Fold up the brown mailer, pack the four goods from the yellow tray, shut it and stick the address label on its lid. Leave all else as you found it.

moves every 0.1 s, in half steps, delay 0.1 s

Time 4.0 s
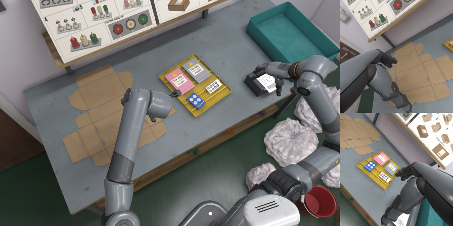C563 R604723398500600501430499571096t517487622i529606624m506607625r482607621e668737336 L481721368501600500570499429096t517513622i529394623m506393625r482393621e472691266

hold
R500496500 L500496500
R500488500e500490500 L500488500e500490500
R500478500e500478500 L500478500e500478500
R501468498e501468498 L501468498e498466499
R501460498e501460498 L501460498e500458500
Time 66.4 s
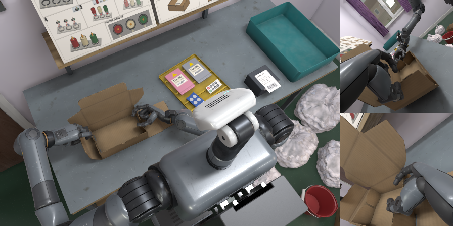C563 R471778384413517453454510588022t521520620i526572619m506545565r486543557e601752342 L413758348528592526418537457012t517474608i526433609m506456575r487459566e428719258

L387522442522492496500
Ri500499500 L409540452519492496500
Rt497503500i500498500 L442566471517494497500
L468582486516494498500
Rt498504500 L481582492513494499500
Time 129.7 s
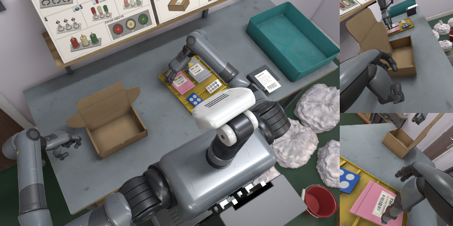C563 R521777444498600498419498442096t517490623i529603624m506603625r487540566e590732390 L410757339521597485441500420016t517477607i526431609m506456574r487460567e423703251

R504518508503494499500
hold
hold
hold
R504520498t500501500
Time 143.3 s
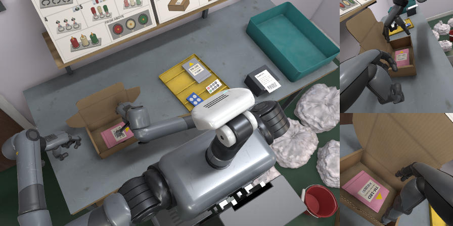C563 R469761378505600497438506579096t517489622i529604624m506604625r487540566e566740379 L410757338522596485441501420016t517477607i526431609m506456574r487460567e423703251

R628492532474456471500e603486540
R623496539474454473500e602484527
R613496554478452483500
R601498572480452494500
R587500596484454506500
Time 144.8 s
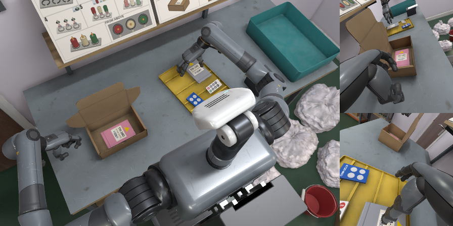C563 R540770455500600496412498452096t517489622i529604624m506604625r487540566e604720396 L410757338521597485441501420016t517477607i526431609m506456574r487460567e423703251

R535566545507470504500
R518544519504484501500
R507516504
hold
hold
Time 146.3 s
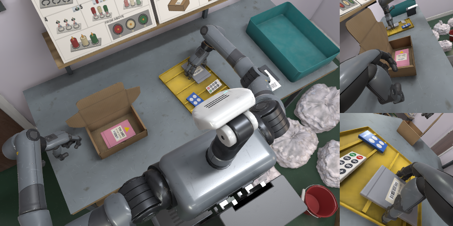C563 R545789462498600500420499440092t517492623i529601625m506600625r487540566e592720400 L410758338521597485441501420016t517477607i526431609m506456574r487460567e423703251

Rt501519503r500500497
Ri499490502m500493500r500500497
Rr500500497
Rm500492500
R501498498r500500497
R501474498500502500500
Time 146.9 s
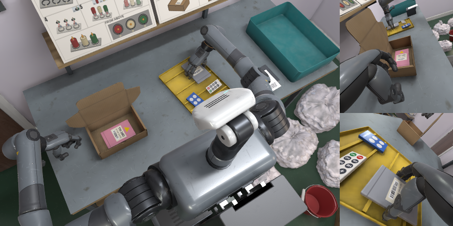C563 R545789462498600500420499440090t517494624i529601625m506600625r487540561e592720399 L410758338521597485441501420016t517477607i526431609m506456574r487460567e423703251

R498444496500504500500
R485416483498512499500t501516503i499490502r500501498
R469406463496524495500
R449422432492538490500
R430444406486546486500r500501499
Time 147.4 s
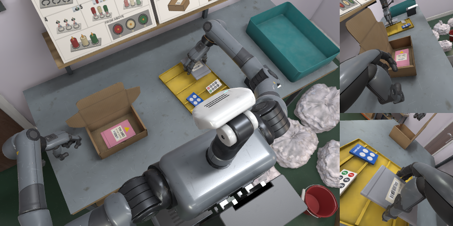C563 R541771456501600498412500452090t517493624i528600625m506600625r487541558e605721395 L410757338521596485441501420016t517477607i526431609m506456574r487460567e423703251

R423460391485550483500
R423466389486550481500
R428472388491550482500
R430478381494550479500
R435484378501546477500
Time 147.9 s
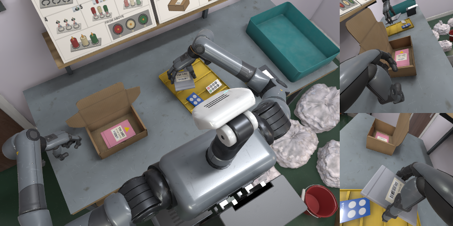C563 R521761425515598485401514496091t517493624i528600625m506600625r487542557e611726388 L410758338521596485441501420016t517477607i526431609m506456574r487460567e423703251

R437490379506544477500
R435494380510546478500
R433496384511546481500
R424496397513546487500
R414500416515544496500
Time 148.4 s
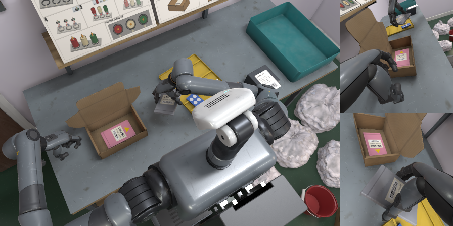C563 R503759393527595483413531539091t517493624i528600625m506600625r487542557e595733387 L410757338521597485440500420016t517477607i526431609m506456574r487460567e423703251

R399502435517544507500
R390504453521544516500t502517503r500501499
R382506465524544525500
R379508473524540528500
R388516474521534523500
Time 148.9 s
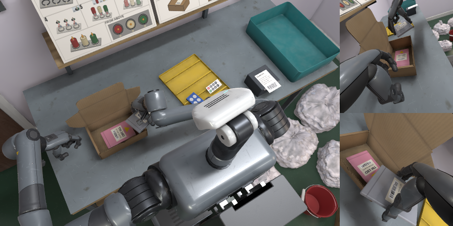C563 R473761379509599493435511575090t517494624i528600625m506600625r486543556e566738381 L410758338521597485440500420016t517477607i526431609m506456574r487460567e423703251

R402526474513526516500
R418536472508518510500e428492467
R436538474502512504500e441490473
R464526486
hold
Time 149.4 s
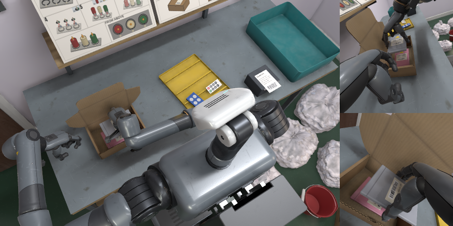C563 R450768372499600502450498587090t517494624i528600625m506600625r486543556e549737373 L410758338521597485441501420016t517477607i526431609m506456574r487460567e423703251

R501502503
hold
R501506503
R499532504
R498560503
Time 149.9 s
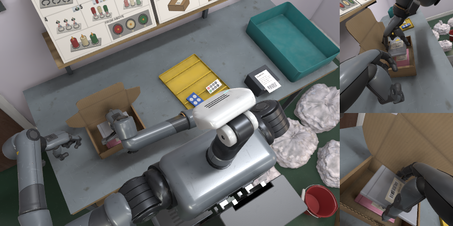C563 R449770372499600501450498587090t517494624i528600625m506600625r486543556e549737373 L410758338521597485441501420016t517477607i526431609m506456574r487460567e423703251

R498568503
R498560503
R499546502
R500532500t500512502i499493501m500494500
R500516500t500504501i500497501m500498500
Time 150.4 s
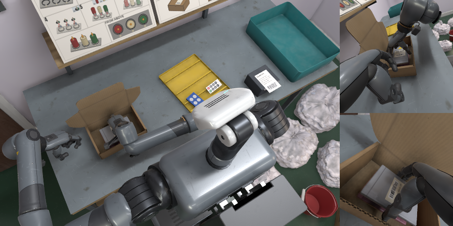C563 R449785373499600501450498587090t517494624i528600625m506600625r486543556e551739370 L410758338521597485441501420016t517477607i526431609m506456574r487460567e423703251

Rt500499500i500501500m500501500
Rt500499500i500502500m500502500
Rt500499500i500501500m500502500
R502500501t500499500i500501500m500503500
Rt500498499i500502499m500503500
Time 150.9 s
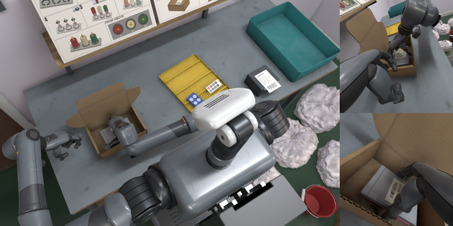C563 R449787373499600501450498587095t517491623i529603624m506602625r486543556e551740370 L410758338521597485441501420016t517477607i526431609m506456574r487460567e423703251

Rt500497499m500504500r500498504
Rr500497506
Rr500498507
Rr500499506
Rr500500504
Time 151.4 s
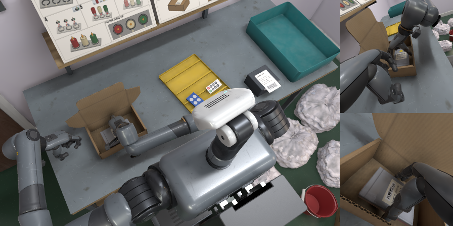C563 R449787373499600501450498587096t517488622i529601625m506606625r487540562e551740370 L410758338521597485441501420016t517477607i526431609m506456574r487460567e423703251

hold
hold
hold
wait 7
R501470498e496492509
R501438498e493488514
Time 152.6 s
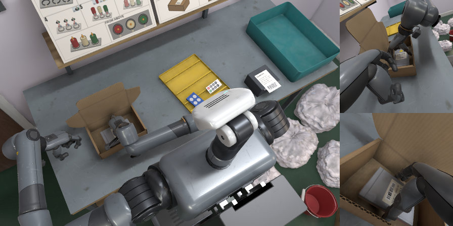C563 R449786373499600501450498587096t517488622i529601625m506606625r487540565e551740370 L410758338521596485441501420016t517477607i526431609m506456574r487460567e423703251

R500424500r500500501e489488512
R502430501e489490509
R500456500
R500484500
hold
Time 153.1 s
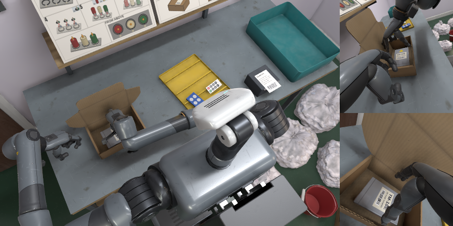C563 R449770373499600501450498587096t517488622i529601625m506606625r487540566e549737373 L410758338521596485441501420016t517477607i526431609m506456574r487460567e423703251

hold
Rm500499500
Rm500485500
Rt500499500m500460488
Rm500445466r500500501
Rm500454453
Rm500477462
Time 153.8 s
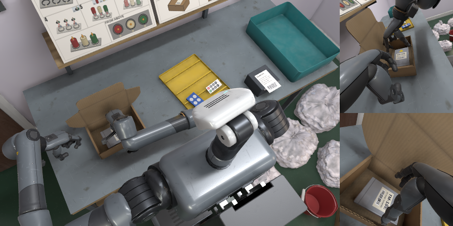C563 R449770373499600501450498587080t517488622i529601625m506567613r487540566e549737373 L410758338521597485441501420016t517477607i526431609m506456574r487460567e423703251

Rm500493481
Rm500499494
hold
R519488508500502500500t500510502i500498500m500500499
R562460527499502497500t500516502i499492500
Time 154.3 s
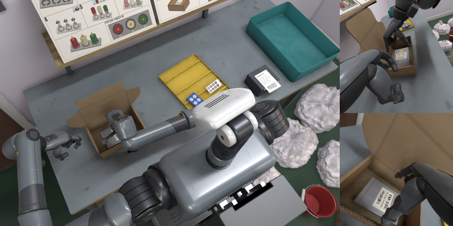C563 R450770373499600501450498587069t517488622i529601625m506544575r487540567e550737374 L410758338521596485441501420016t517477607i526431609m506456574r487460567e423703251

R598446541494496494500t500516501i499491499
R613458551486482486500i500493499e593504545
R615476555478468478500t500502500i500499499e596494547
R610488554474456473500t500501500i500497500e593486540
R604494552474452473500
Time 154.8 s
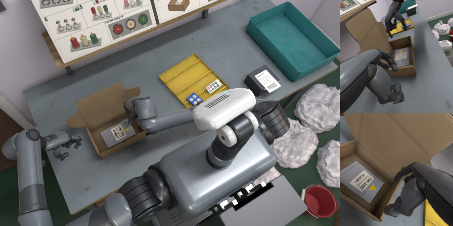C563 R477760384511599491438514577047t517504624i528591625m506544575r487540567e574738384 L410757339521597485441501420016t517477607i526431609m506456574r487460567e423703251

R601498550477450480500
R596504547483448489500
R590510545489446498500
R582514543493446507500
R577516539497444515500
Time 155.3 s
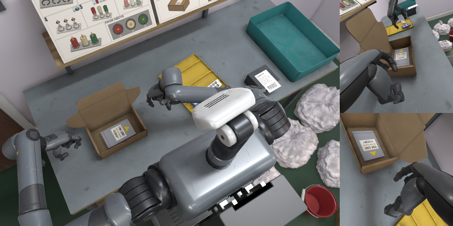C563 R501761396528595486414532540045t517505624i527588625m506544575r487540567e595733388 L410758338521596485441501420016t517477607i526431609m506456574r487460567e423703251

R574518537498442521500
R574522540499442523500
R574522540499442523500
R574522540500442522500
R573522541500442522500
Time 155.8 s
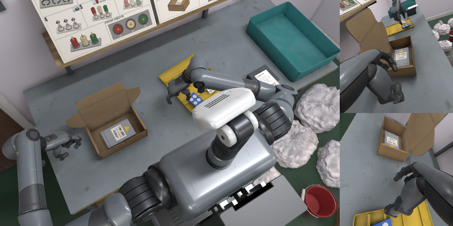C563 R523767408514599498402513483045t517505624i527588625m506544575r487540567e623722382 L410757338521596485441501420016t517477607i526431609m506456574r487460567e423703251

R573524539498444521500e529482488
R566532534499448516500
R557550523501458510500
R542552516499470504500
R520530506499484502500
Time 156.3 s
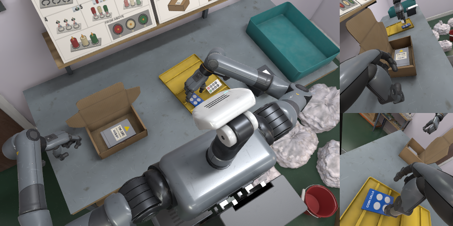C563 R540776416499600500419499441045t517505624i527588625m506544575r487540567e627720380 L410757339521597485441501420016t517477607i526431609m506456574r487460567e423703251

R504508501
hold
hold
R500520500501498498500
R500540500
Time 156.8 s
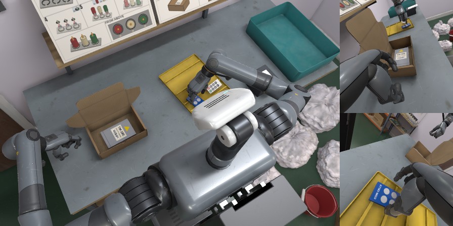C563 R542779417498600500422499437045t517505624i527588625m506544575r487540567e627721380 L410758338521597485441501420016t517477607i526431609m506456574r487460567e423703251

R500544500500498500500
R500536500t500501500i500498500
R500520500t499507500i499492500
R500508500t500503500i500498500
Rt500504500i500496500m500500499r500500499
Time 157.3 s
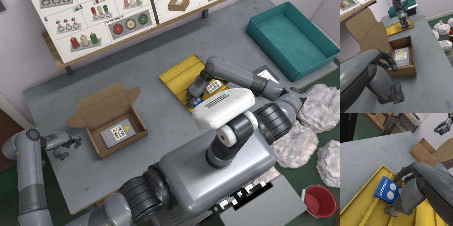C563 R542788417499600500423499436040t517508624i527584625m506544575r487540567e625723379 L410758338521597485441501420016t517477607i526431609m506456574r487460567e423703251

R500502500t500499500i500498500m500499500r500500499
Rt500502500i500495500m500499500r500500499
Rt500502500i500495500m500500501r500500501
Rt500503500r500500501
Rt500503500i500499500
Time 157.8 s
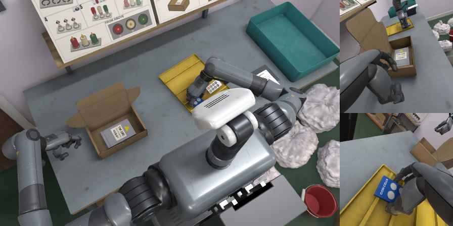C563 R542788417499600500423499436035t517510624i526579625m506544575r487540567e624723379 L410758338521597485441501420016t517477607i526431609m506456574r487460567e423703251

Rt500504500i500495500m500500499r500500499
Rt500510499i499489498m500499497r500500497
R500494500t501515499i499484497
R498468499500502500500m500500497r500500497
R494440498500506500500t503517498i499484497m500500497r500500497
R475422491501520496500t503517498m500500497r500500497
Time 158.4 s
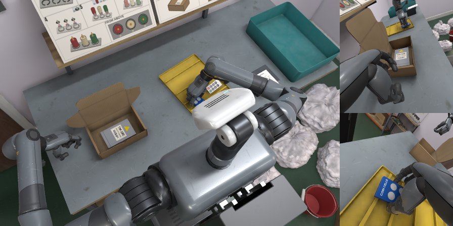C563 R541783417499600500422499437032t516512624i526577625m506543572r487540564e626721380 L410758339521596485441501420016t517477607i526431609m506456574r487460567e423703251

R453416481500538493500t503516498i499485497m500500497r500500497
R435436471500550486500t503514499i499486498m500500497r500500497
R426466463499556480500t503513499i499487498m500500497
R421476460500560478500t502512499i499488498m500500497r500501497
R424478459500560478500t502511499i499489498m500500497
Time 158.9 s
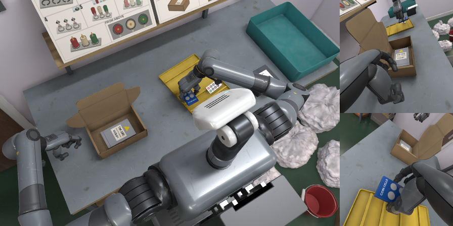C563 R526768410511599498404510474032t516512624i526577625m506543567r487540559e623721383 L410757338521597485441501420016t517477607i526431609m506456574r487460567e423703251

R424478459500560478500t502510499
R422478458501562477500m500501498r500501499e414540522
R422478458503562478500i499490499
R421480460503560481500
R418484457505558489500t502512499i499489498m500501499r500501499
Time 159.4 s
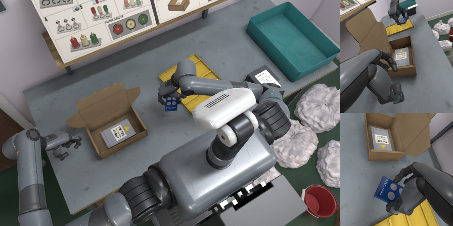C563 R506762398528595488409530530033t517511623i526577625m506544564r487542557e598731389 L410758338521597485441500420016t517477607i526431609m506456574r487460567e423703251

R413488454508554498500
R405492451514552507500
R399498450521550516500
R394504446523548523500
R396508448525542524500
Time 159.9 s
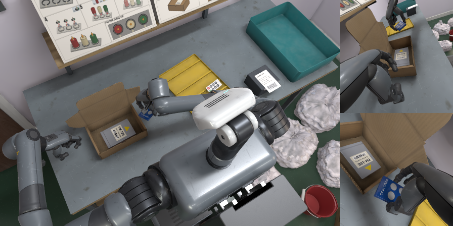C563 R480760386516598488434520573033t517511623i526577625m506545563r486543556e571737385 L410758338521597485441500420016t517477607i526431609m506456574r487460567e423703251

R399514450522534522500
R404518453515526517500
R410522459509520511500e416488464
R416526464506512506500e422478470
R421528464502508504500e426464482
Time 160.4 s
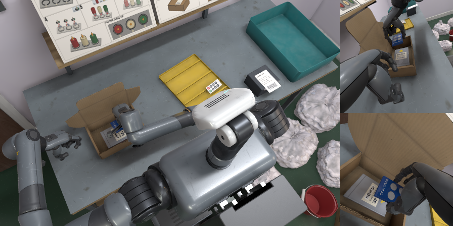C563 R452764374500600501455499590033t517511623i526577625m506545563r486543556e547735374 L410758338521597485441500420016t517477607i526431609m506456574r487460567e423703251

R427528466499506502500e428452493
R456518483e455466499
R486508496e486488503
hold
hold
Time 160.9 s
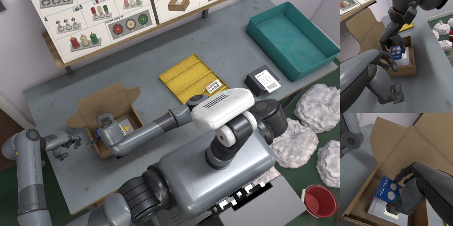C563 R440769368499600502459498591033t517511623i526577625m506545563r486543556e537728373 L410758338521596485441501420016t517477607i526431609m506456574r487460567e423703251

hold
hold
hold
R501502503
hold
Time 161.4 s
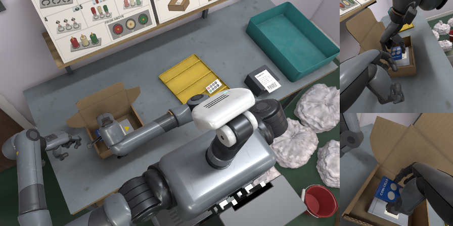C563 R440769368499600501459499591033t517511623i526577625m506545563r486543556e537728373 L410758338521596485441501420016t517477607i526431609m506456574r487460567e423703251

hold
hold
R499528497e496490507
R498554496e491482513
R497558501500502500500e491482511
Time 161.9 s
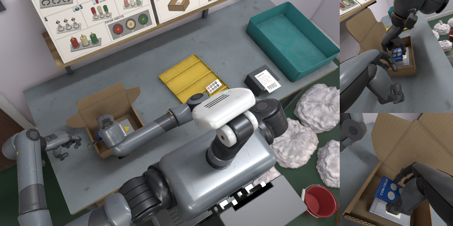C563 R440775368499600501459498591033t517511623i526577625m506545563r486543556e536726375 L410757338521597485441501420016t517477607i526431609m506456574r487460567e423703251

R497550501500502500500e489486505
R498538499e492490504
R501526498t501509500i499492499e495492504
R503512499t501503500i500497500e496492507
R502504501t500499500i500501500e496490507
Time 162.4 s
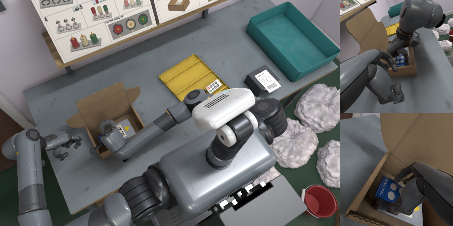C563 R439784368499600502460498591034t516511624i526577625m506545563r486543556e534723376 L410758338521597485441501420016t517477607i526431609m506456574r487460567e423703251

Rt500499500i500501500e497494505
Rt500498500i500502500
Rt500498500i500502500
Rt500494500i501507500m500500502r500499502
Rt500493500i501507500m500499505r500499505
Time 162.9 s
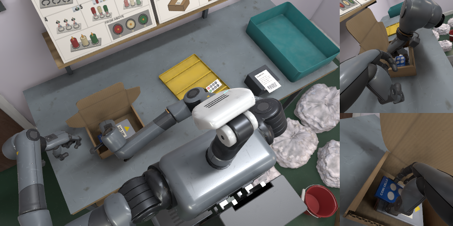C563 R439784368499600501460499591038t517508624i527581625m506545564r486543556e534722377 L410758338521597485441501420016t517477607i526431609m506456574r487460567e423703251

Rm500498507r500499505
Rt500496500m500499508r500499505
Rm500500506r500499505
Rt501500500m500501504r500499505
R500500500t500504500e494490506
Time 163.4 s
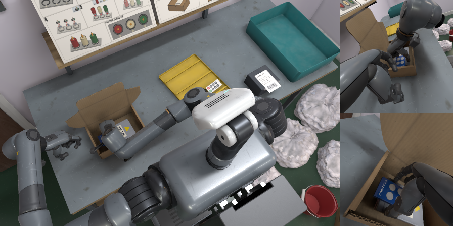C563 R439784368499600501459498591047t517502624i527586625m506544573r487541565e534722377 L410758338521596485441501420016t517477607i526431609m506456574r487460567e423703251

R500502500m500500501e492484509
Rt500501500i500498500m500500501e493486507
Rt500506500i499493500m500500499r500500499
Ri499492500m500500497r500500497
hold
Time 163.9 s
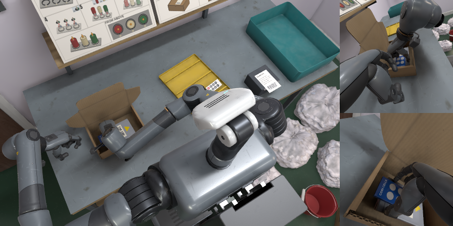C563 R439784368499600501460498591042t517505623i527583625m506544573r487541565e533720378 L410757338521597485441501420016t517477607i526431609m506456574r487460567e423703251

Rt501507500m500500497r500500497
R502496501t500507500i500499500m500500497r500500497
R503462502t500504500i500501500m500500497e494468523
R511424505t500501500i500503500e498452542
R543416519500496500500t500495501i501506501m500499500r500500501e531464562
